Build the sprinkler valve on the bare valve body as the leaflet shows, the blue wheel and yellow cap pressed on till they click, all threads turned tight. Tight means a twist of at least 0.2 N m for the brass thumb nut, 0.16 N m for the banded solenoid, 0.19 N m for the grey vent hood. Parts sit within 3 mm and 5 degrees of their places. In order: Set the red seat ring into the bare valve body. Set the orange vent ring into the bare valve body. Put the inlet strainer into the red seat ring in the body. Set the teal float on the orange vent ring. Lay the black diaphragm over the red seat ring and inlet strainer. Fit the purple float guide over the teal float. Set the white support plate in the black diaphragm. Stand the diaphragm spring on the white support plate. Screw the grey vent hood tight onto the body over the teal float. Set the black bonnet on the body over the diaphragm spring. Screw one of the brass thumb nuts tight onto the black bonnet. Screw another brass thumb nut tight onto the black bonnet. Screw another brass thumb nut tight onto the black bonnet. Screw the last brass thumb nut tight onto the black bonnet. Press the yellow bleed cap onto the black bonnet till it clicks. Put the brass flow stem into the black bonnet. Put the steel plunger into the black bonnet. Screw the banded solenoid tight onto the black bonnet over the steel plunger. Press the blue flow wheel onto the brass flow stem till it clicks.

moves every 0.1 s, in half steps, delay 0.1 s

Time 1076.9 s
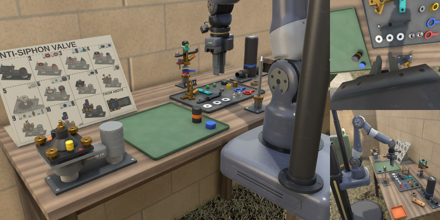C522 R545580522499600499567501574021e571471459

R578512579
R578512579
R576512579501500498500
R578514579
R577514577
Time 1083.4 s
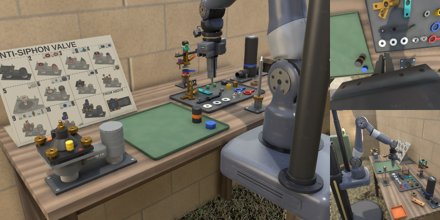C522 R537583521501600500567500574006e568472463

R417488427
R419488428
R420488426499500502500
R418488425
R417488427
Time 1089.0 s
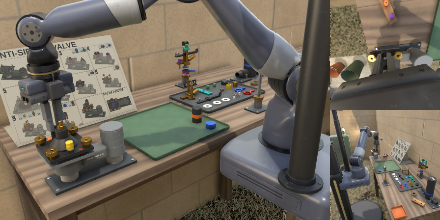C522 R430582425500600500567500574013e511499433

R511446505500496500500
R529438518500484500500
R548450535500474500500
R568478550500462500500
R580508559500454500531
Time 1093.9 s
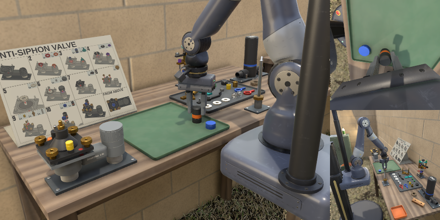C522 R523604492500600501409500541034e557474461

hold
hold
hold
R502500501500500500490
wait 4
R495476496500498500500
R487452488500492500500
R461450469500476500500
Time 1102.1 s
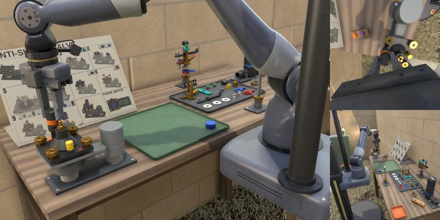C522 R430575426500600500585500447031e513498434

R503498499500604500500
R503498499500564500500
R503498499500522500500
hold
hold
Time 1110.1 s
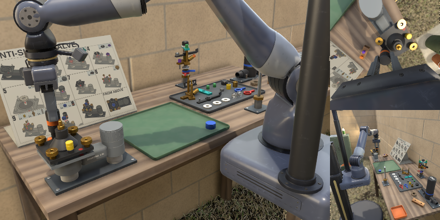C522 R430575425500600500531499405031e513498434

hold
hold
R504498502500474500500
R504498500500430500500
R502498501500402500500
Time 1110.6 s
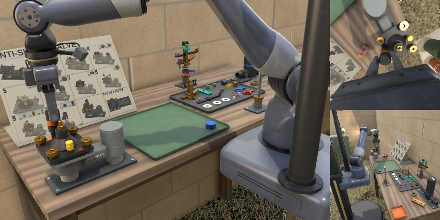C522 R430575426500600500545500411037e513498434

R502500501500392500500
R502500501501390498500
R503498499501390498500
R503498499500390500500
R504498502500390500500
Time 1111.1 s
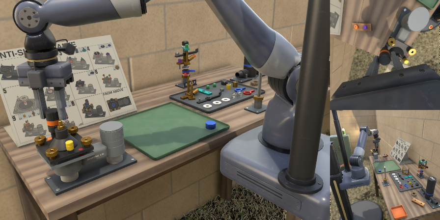C522 R430575425500600500600500492037e513498434

R504498502500390500500
R502498501501392498500
R502498501501392498500
R502500501500388500500
R502498501500390500500
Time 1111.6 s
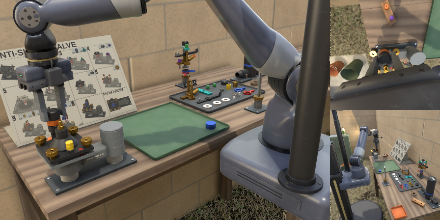C522 R430575425500600500557500582037e513498434

R502498501501390498500
R502500501501390498500
R502498501500392500500
R502498501500392500500
R502498501500390500500
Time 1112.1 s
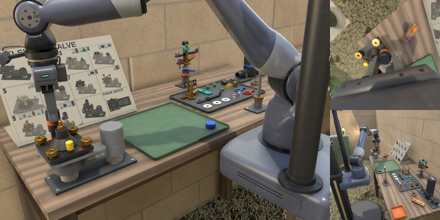C522 R430575426500600500457500590037e513498434

R503498499500390500500
R504498500500390500500
R504498502501392498500
R502498501501392498500
R502500501500392500500
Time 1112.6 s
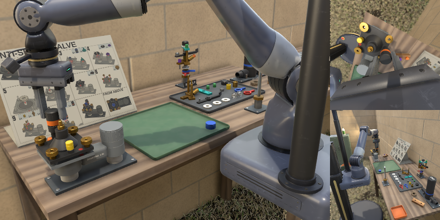C522 R430575426500600500400500508037e513497434

R502498501500390500500
R502498501500388500500
R502498501500390500500
R502498501500392500500
R502498501500392500500
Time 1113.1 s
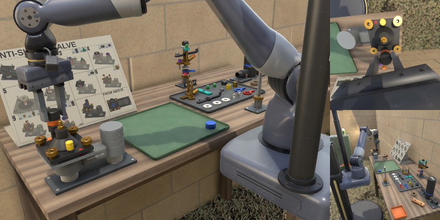C522 R430575426500600500435500424037e513498434

R503498499500416500500
R503498499500460500500
hold
hold
R502498501500500500484
hold
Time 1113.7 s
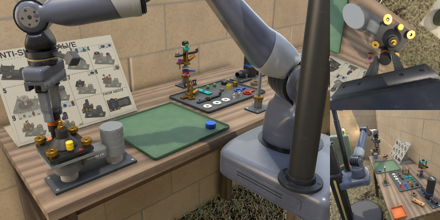C522 R430575425500600500488500401037e513498434

hold
hold
R504500502499526502500
R504500502499570502500
R504500502500598500500
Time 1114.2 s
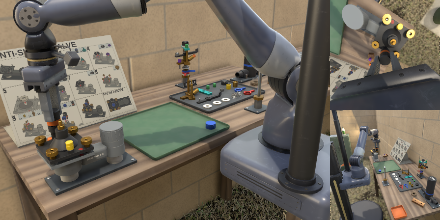C522 R430575425500600500480500402030e513497434

R504500502500608500500
R504500502499612502500
R504500502499612502500
R503500503499612502500
R503500503499612502500
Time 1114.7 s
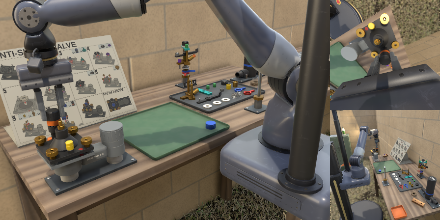C522 R430575425500600500407500462030e513498434

R505500504501612503500
R506500502501612503500
R506500502501610503500
R506500502500610500500
R507500503500612500500
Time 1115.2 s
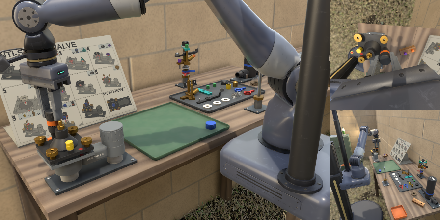C522 R430575425500600500421500561030e513498434

R507500503502612501500
R507500503500610500500
R508500501500612500500
R508500501500610500500
R508500501500612500500
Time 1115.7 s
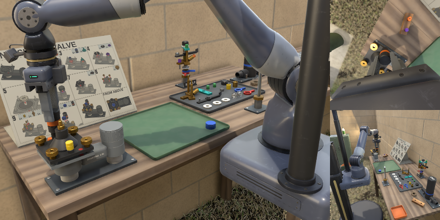C522 R430575425500600500513500599030e513498434

R506500500500612500500
R506500500500612500500
R506500500500612500500
R507498499500610500500
R507498499502610501500
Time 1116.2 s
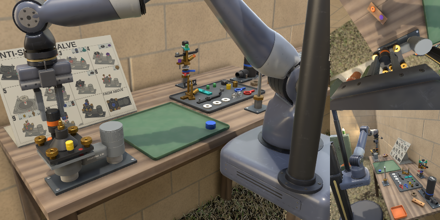C522 R430575426500600500593500538030e513498434

R505500498501610503500
R504500500499610502500
R504498500501612503500
R504498500501610503500
R504498500501612503500
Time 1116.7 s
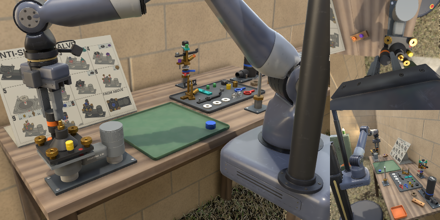C522 R430575426500600500580499439030e513498434

R504498500501586503500
R503498499502540501500
R503498499502512501500
hold
hold
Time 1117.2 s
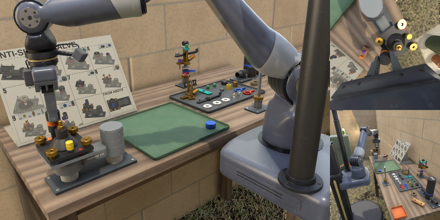C522 R430575425500600499531499405030e513498434

R504498502502500501510
R504498502502500501507
hold
hold
R502500501500476500500
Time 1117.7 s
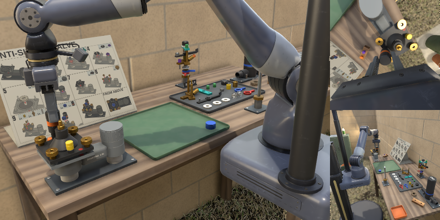C522 R430575426500600500531500405037e513497434

R502500501500436500500
R502498501500408500500
R503498499500398500500
R503498499500398500500
R502498501500398500500
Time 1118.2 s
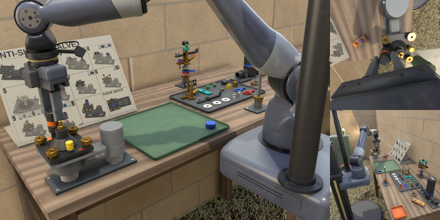C522 R430575425500600500579500439037e513497434

R502498501501400498500
R502500501501398498500
R502500501500398500500
R502498501500398500500
R502496501500398500500
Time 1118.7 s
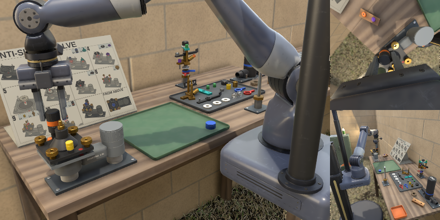C522 R430575425500600500595500531037e513498434

R502498501500398500500
R504498502500398500500
R504498502500400500500
R502498501500422500500
R503500499501464498500
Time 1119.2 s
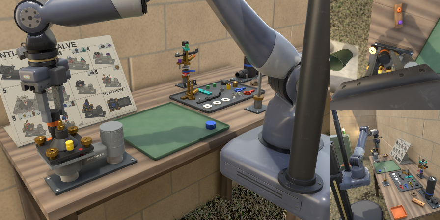C522 R430575426500600500528500596037e513497434

R503500499501490498500
hold
R502496501499500502484
hold
hold
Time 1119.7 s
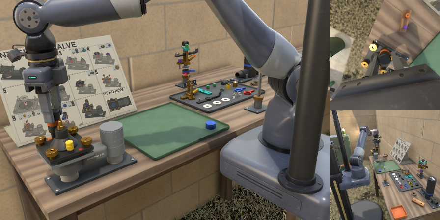C522 R430575425501600500511500599037e513498434

hold
R502498501500524500500
R502498501500564500500
R504498502500590500500
R504498502500598500500
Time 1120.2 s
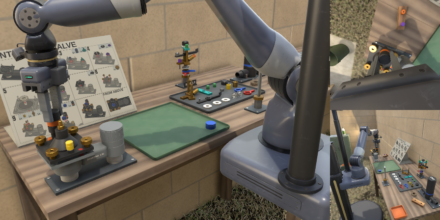C522 R430575425500600500526500597030e513498434

R504498502500600500500
R503498503500600500500
R503498503499600502500
R503498503501602503500
R505498504501602503500
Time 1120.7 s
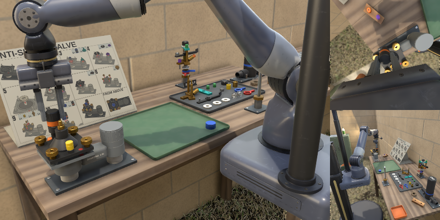C522 R430575425501600500596500529030e513498434

R506498502499604502500
R506498502500586500500
R507500505500542500500
hold
hold
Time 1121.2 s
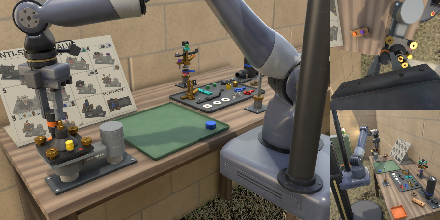C522 R430575425500600500591500459030e513498434

R506500502500550500500
R506500502500596500500
R504500500500612500500
R503498499499604502500
R503498499499566502500
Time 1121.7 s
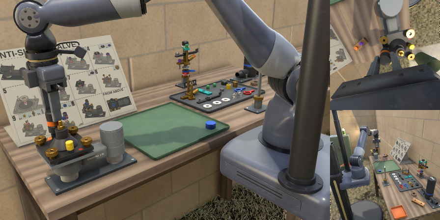C522 R430575426501600500557499418031e513498434

hold
R502498501502508501500
hold
hold
R502498501500504500510
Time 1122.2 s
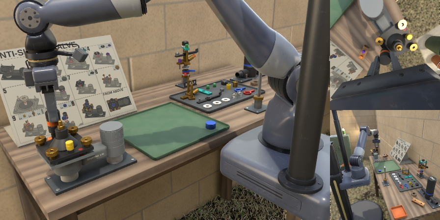C522 R430575426500600500532500405031e513498434

R502498501500504500506
hold
hold
hold
hold
R506472500
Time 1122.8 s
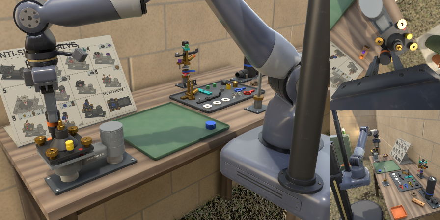C522 R430575426500600500531500405037e513498434

R515450506500494500500
R541456521500478500500
R571476538500464500500
R587496546500454500500
R592514549500450500507
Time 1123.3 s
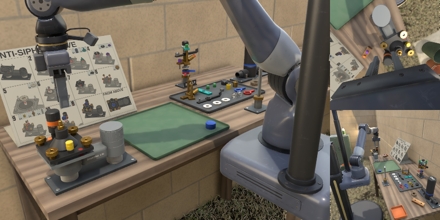C522 R436568429500600500541500409037e522489436

R594526550500450500500
R592532549500452500500
R590536550501452498500
R590536550501450498500
R592536549500450500500
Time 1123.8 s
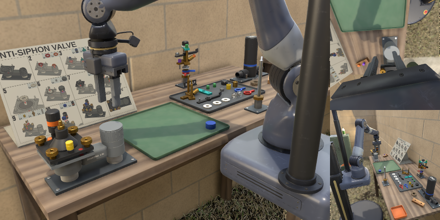C522 R464574443500600499580500441044e540477442

R592534549500452500500
R591534548501452498500
R591536548503450499500
R592536551503450499500
R592536551501450498500
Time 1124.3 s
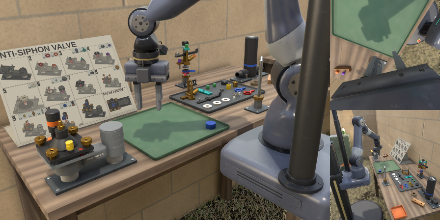C522 R486583455500600499598500479044e554472445

R590536550500452500500
R592536549500452500500
R592534549501450498500
R590536550501450498500
R586534548501454498500
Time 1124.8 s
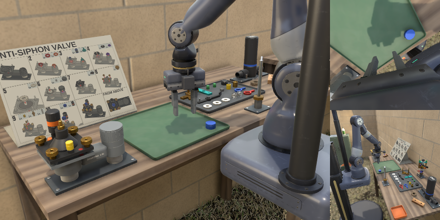C522 R511593468499600499597501525044e563470448

R578530543501458498500
R560522533501468498500
R540516523501478498500
R521508513500488500500
hold
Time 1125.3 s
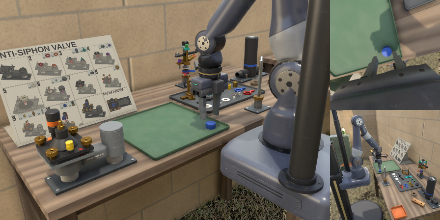C522 R531601479500600499581500558044e565470452

hold
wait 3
R500500500
hold
R500500500
hold
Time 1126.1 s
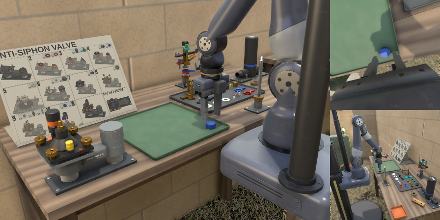C522 R533602480500600499579500561044e565470452

R500500500
R500502500500500500496
R499518502
R500536504
R500540504
R501534503
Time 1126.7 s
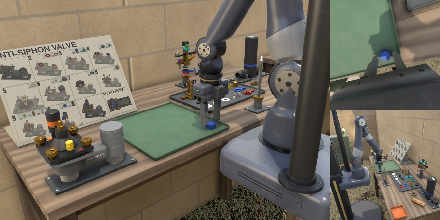C522 R532606480500600499579500561044e561472456

R502520501
hold
hold
R500498500502500501483
hold
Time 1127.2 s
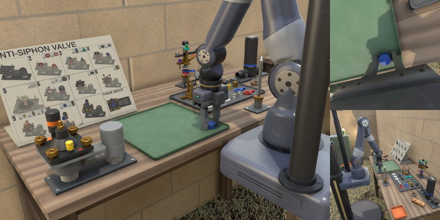C522 R532611481500600499579500561040e556474460

R500500500500500500500
hold
hold
R503500499500500500490
hold
hold
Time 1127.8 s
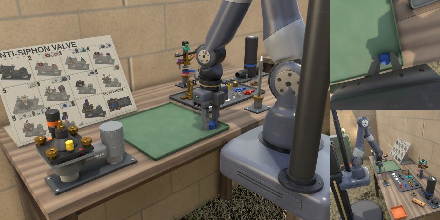C522 R532611480500600500579500561030e556474460

hold
R494474498
R485450489
R460448471
R433458453
R418462442
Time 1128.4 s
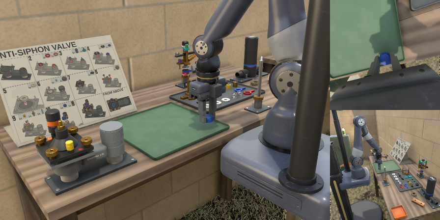C522 R530604479500600500579500561030e562471453

R416462442
R414462441
R414462441
R414462441
R414460441
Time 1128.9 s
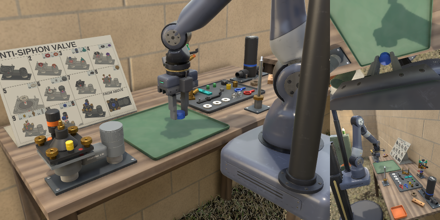C522 R505593462501600500579499561030e559471446

R418462442
R416462442
R416462442
R418462442
R417462444
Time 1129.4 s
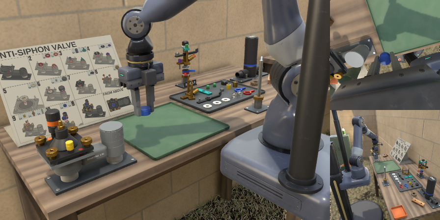C522 R481582446501600500579499561030e549474442

R417460444
R420462443
R420462443
R419462445499500502500
R419462445
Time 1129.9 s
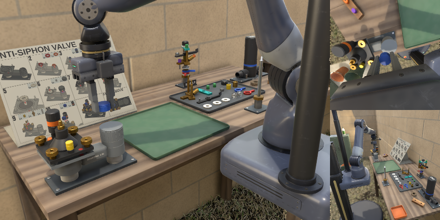C522 R457572430501600500579499561030e535480436

R426468448
R437478454
R456498469
R477518486
R493516497
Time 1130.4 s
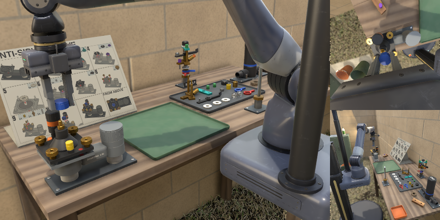C522 R438566417501600500579499561030e520491430

hold
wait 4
R504498502
hold
hold
hold
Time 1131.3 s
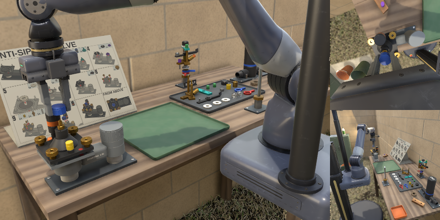C522 R437568416500600500579500561030e519492430

R502510501
R501524503
R501526503
R502522501
R502520501
R502518501
